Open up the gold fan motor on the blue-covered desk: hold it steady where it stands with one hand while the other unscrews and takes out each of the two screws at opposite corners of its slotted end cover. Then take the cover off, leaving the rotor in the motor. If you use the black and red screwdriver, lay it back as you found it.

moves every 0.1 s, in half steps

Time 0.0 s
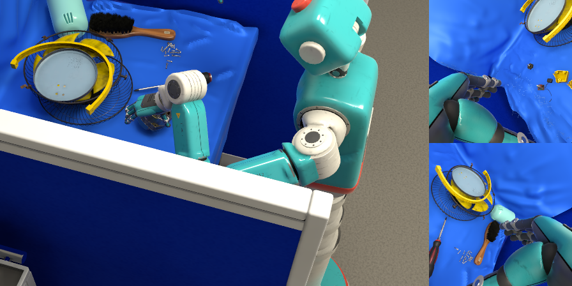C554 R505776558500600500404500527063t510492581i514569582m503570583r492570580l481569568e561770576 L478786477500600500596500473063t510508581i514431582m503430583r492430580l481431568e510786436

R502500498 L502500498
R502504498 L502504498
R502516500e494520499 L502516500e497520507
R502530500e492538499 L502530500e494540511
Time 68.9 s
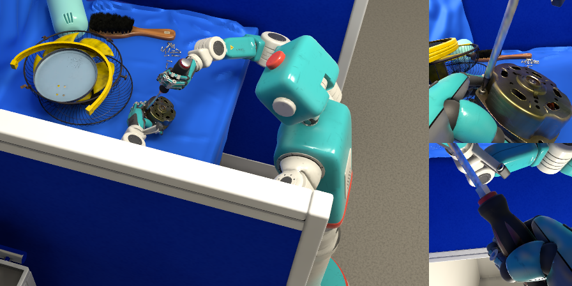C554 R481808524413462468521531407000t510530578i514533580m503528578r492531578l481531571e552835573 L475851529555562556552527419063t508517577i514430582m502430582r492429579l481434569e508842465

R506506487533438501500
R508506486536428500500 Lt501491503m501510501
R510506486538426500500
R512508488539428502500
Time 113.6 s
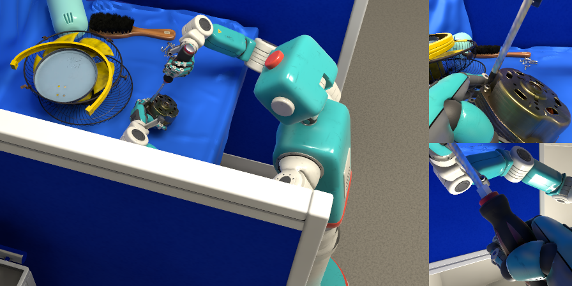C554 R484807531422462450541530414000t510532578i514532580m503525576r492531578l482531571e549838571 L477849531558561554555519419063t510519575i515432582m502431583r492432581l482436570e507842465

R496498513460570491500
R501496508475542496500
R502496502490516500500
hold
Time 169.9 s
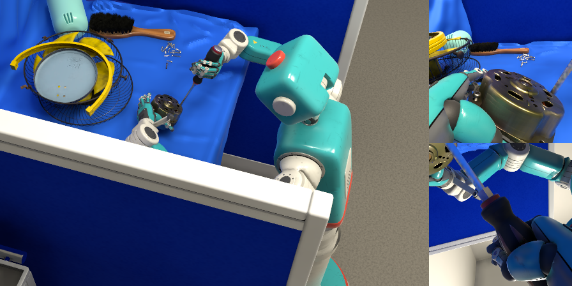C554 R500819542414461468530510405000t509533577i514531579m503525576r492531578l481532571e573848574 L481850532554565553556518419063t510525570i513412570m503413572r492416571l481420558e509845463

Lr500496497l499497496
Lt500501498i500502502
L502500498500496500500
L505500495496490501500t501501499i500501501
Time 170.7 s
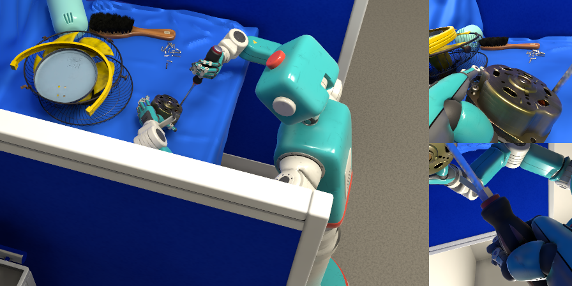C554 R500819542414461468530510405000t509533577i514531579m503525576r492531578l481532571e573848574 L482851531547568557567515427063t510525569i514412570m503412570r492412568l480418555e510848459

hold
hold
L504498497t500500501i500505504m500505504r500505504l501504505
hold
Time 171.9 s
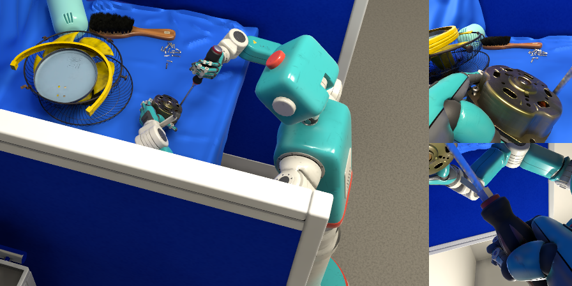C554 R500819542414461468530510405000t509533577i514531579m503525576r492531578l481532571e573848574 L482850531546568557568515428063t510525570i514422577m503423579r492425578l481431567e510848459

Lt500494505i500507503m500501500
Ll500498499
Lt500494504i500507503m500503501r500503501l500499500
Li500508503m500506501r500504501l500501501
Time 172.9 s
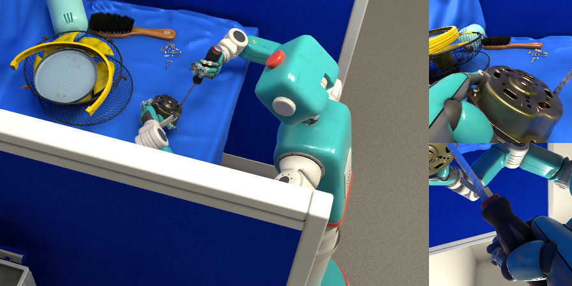C554 R500819542414461467531511406000t509533577i514531579m503525576r492531578l481531571e573848574 L482850531546568557568515428063t510519575i514424578m502424580r492428579l481432568e510848459

R501502496502490502500
R503502493505484503500
R503502493507478503500
R503502495509476505500
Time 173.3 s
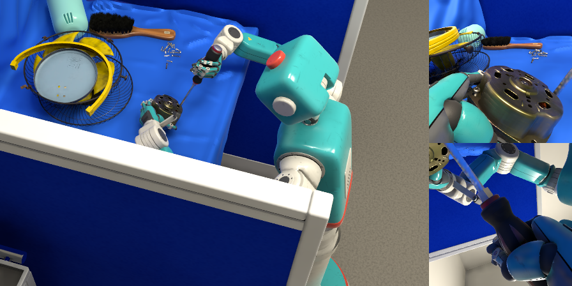C554 R500819542418461457540514410000t509533577i514531579m503525576r492531578l481531571e570847574 L482850531546568557568515428063t510519575i514424578m502424580r492428579l481432568e510848459

R503502495509474507500
R503502493509472507500
R505502493509474507500 Lt499500499i500507503m501505501r500504501
R505504495507476507500
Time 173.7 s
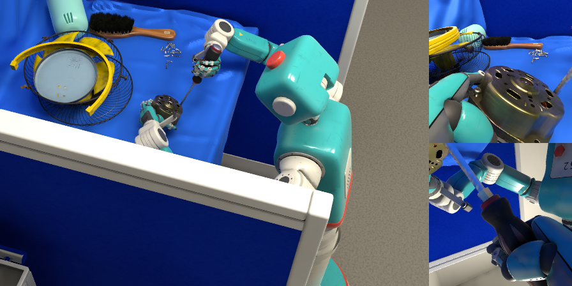C554 R501819541431461439556524421000t509533577i514531580m503525576r492531578l481531571e564846573 L482850531546568558568515428063t510519575i514425579m503425580r492429580l481432568e510848459

R503502495505478505500
hold
Lt502499501m500503501r500503501
R503502495 Lm500501500r500501500
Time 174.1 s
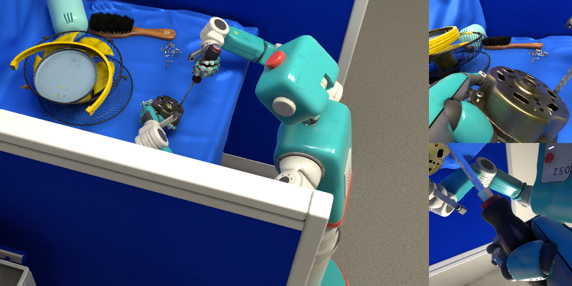C554 R501819541436462434561526425000t509533577i514531580m503525576r492531578l481531571e561845573 L482850531546568557568515428063t510521573i513426579m503427580r492432580l481432568e510848459

hold
hold
Lt499499500i501506502
Lt498499500
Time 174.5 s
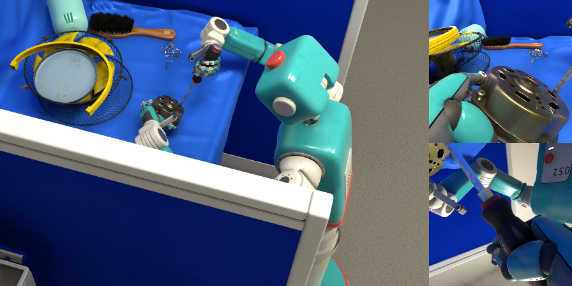C554 R501819541436462434561527425000t509533577i513531580m503525576r492531578l481531571e561845573 L482850531546568557568515428063t511520574i514426579m503426580r492431580l481432568e510848459

R500500498493506497500 Lr500501501
R496500501488518492500
R494500501484524491500 Li501504502
R496500503484526491500
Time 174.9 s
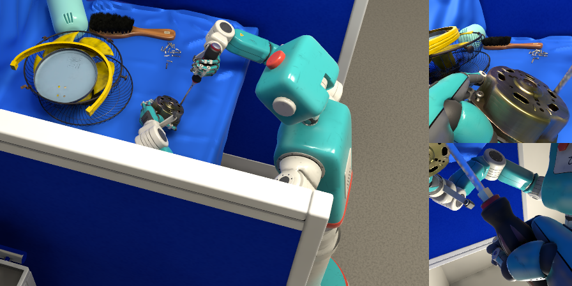C554 R500819542425461447551518416000t509533577i513531580m503525576r492531578l481531571e564846573 L482850531546568557568515428063t509522573i514425579m503427580r492431581l481432568e510848459

R499496504484526491500 Lt500498502
R501492506485524492500i499483488l500498499 Lt501497502i500505502m499501501l500501500
R506486509486522492500 Lm499502501
R510478510488520492500
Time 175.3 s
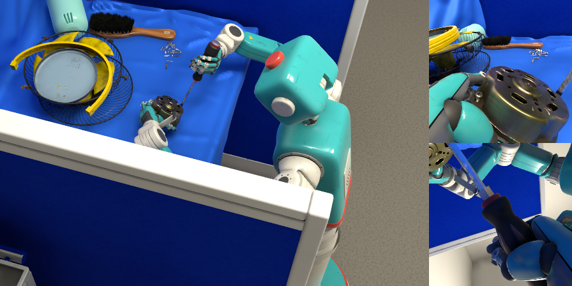C554 R500817544415462464536506407000t509533577i514531580m503525576r492531578l482531571e571847574 L481850531546568557568515428063t509521573i514426580m502427580r492431581l481433568e510848459

R512474512489518496500 L506500499500504500500
R512476510491514497500 L504500497500508500500
R512484500498508498500 L502502498500512500500i500506502m501502501r500502501
R514492489502504502500 L500502498500516500500
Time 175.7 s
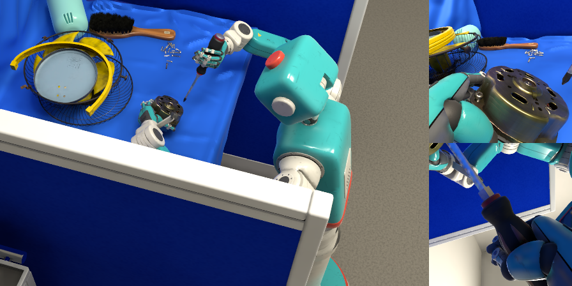C554 R502813546411462474528502404000t509533577i514531580m503525576r492531578l482531570e575845575 L481850531550568554563515424063t510521573i514425579m502427581r492431581l481433568e509847460

R513498482505504505500 L500500498500518500500
R511498480505504507500 L501500496500522500500
R511498480505502507500 L499502494500522500500r500501500l500500501
R511500482505502505500 L499502494500522500500t500495503i500506502r500499499
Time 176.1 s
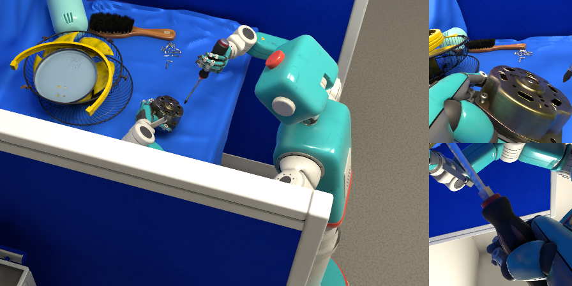C554 R504813542413459474526506404000t509533577i514531580m503525576r492531578l482531571e577846575 L480850531557568547551515415063t511519574i514425579m502427581r492432581l481432568e508843464

R511500482505504505500 L499502496498522500500m500501500
R511498482505504505500 L501500496498520500500i500508503
R511498482505502505500 L501500496500516500500t499499501i500509503m500502500
R513500480507502505500 L503500495500514500500t500498501i500508503r500501500
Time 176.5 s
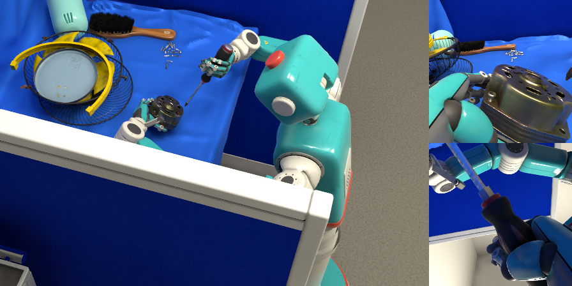C554 R505813539413457475523510403000t509533577i514531580m503525576r492531578l482531571e578846575 L479851530562568540541515410063t510515577i514425579m502428581r492431580l481433568e506837469

R513500480507502505500
R511498482505502505500 Lt500498501
R508498486503502504500 Lr500501500
hold
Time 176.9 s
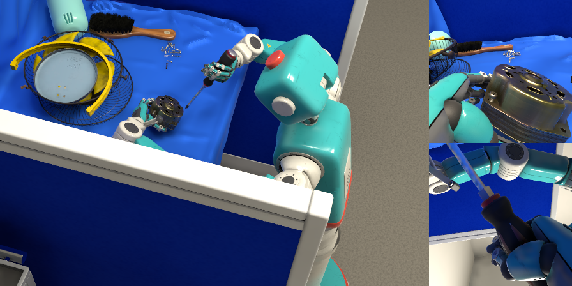C554 R507813536415454475521514403000t509533577i514531580m503525576r492531578l482531571e580846575 L479851530563568537538515409063t510513578i514425579m502428581r492432580l481433568e506835470

hold
L506498497500500500500r500501500
hold
Lt500499500i500509503m500502501l500501501
L507500495i500508503r500501500
hold
Rl499498500
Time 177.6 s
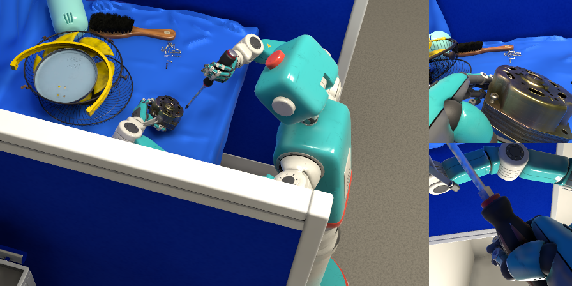C554 R507813536415454475521514403000t509533577i514531580m503525576r492531578l482531571e580846575 L479850530563567538538515409063t510512578i514426580m502430582r492434580l481434569e506835470

Lt500503499i500502501m501496498r500495498l500495497
Lt500508495i500493495m501489494r500485493l499489492
Lt500512492i500487490m501487492r500482491l499485488
Li500487490m500487492
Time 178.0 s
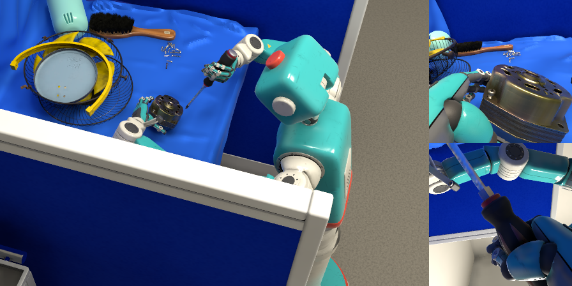C554 R507813536415454475521514403000t509533577i514531580m503525576r492531578l481532571e580846575 L479851530563568538538515409063t510522573i514418574m503419575r492419573l481423561e506835470

Li500492493m500492494r500491493
Lr500495496l499497496
Ll499497496
L505498495500498502500
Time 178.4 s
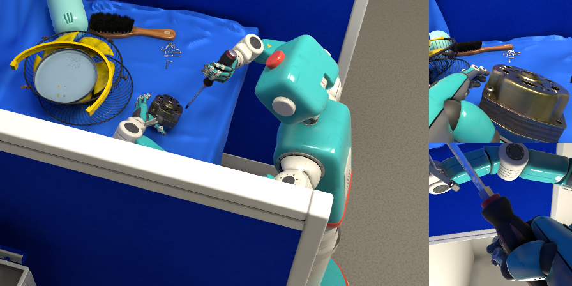C554 R507813536415454475521514403000t509533577i514531580m503525576r492531578l481532571e580846575 L479851530563568537538515409063t510524570i514413569m503413571r492412568l480418556e506835471

L507498493503486504500i500500501
L510500490507472505500
L512500490509466505500
L513500492509466505500
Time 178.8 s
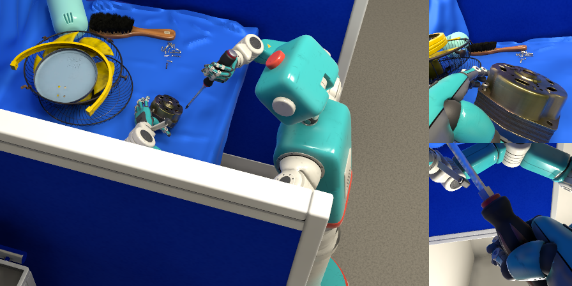C554 R507813536415454475521514403000t509533577i514531580m503525576r492531578l481532571e580846575 L480851529552568552555520419063t510524570i514413570m503412571r492412568l480417554e508845462

L511500492507466505500
L511500492507466507500
L511500492509466507500
L513500492509466505500
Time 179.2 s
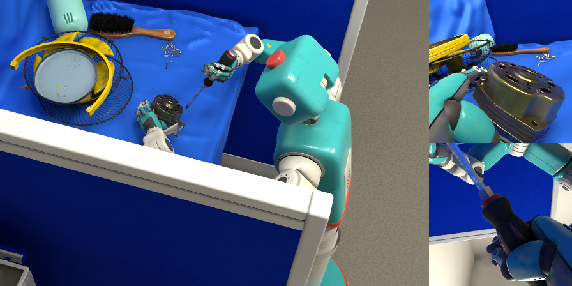C554 R507813536415454475521514403000t509533577i514531580m503525576r492531578l481532571e580846575 L482851528534566567572527436063t510524570i514413570m503412571r492412568l480417554e512852455

Rl501497499 L513500492509466505500
L511500492507468505500
L507500495505480503500
L500500498500500500500
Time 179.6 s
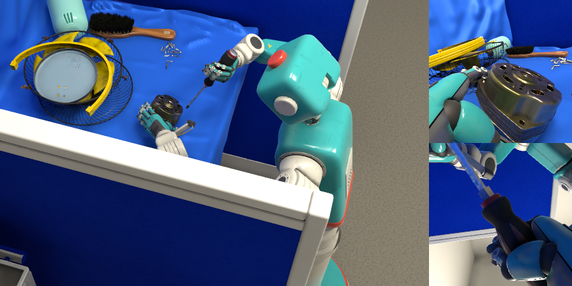C554 R507813536415454475521514403000t509533577i514531580m503525576r492531578l481531571e579846575 L483850528522565573580532449063t510524570i514413570m503412571r492412568l480417554e516856452

hold
hold
hold
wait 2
L498500500495498497500
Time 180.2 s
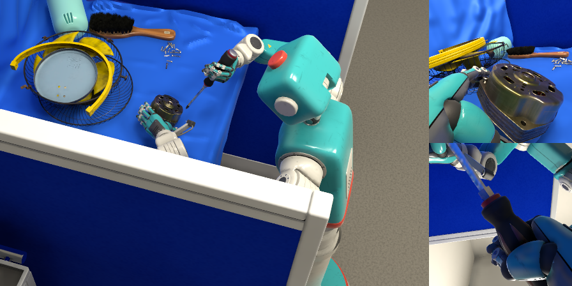C554 R507813536415454475521514403000t509533577i514531580m503525576r492531578l481531571e579846575 L483850528521565573580532449063t510524570i514413570m503412571r492412568l480417554e516857452

L496500503491494495500
L497498505489494498500
R506496497 L501498506489494498500
L502498502
